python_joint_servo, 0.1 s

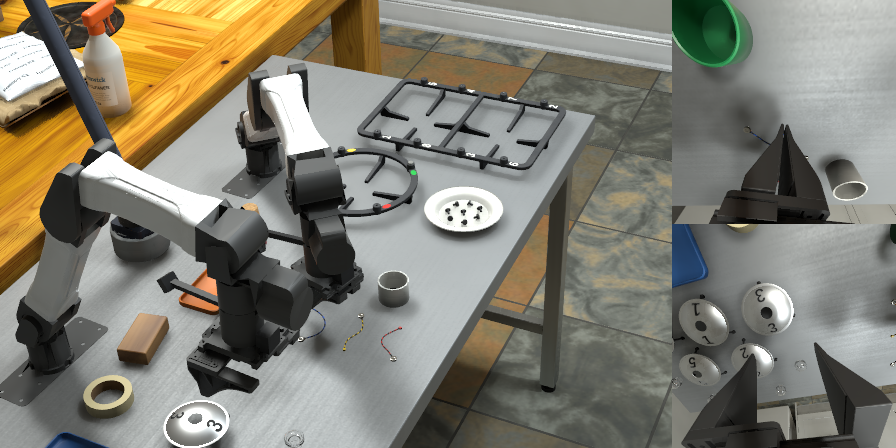R joints 1 28 71 84 91 -1, 400 -295 857, -5 -1 -100, -3 100 -1, 75. L joints 44 53 48 78 90 33, 370 -31 770, 2 -1 -100, 19 98 -1, 3. Camera 1171 -1145 1912, -45 68 -59, 86 51 -7
right.servo_j([0.022, 0.490, 1.239, 1.462, 1.585, -0.009])
right.gripper.move(0.075)
left.servo_j([0.767, 0.931, 0.831, 1.356, 1.575, 0.575])
left.gripper.move(0.003)

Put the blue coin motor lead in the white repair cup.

left.servo_j([0.781, 0.903, 0.760, 1.383, 1.576, 0.585])
left.gripper.move(0.000)
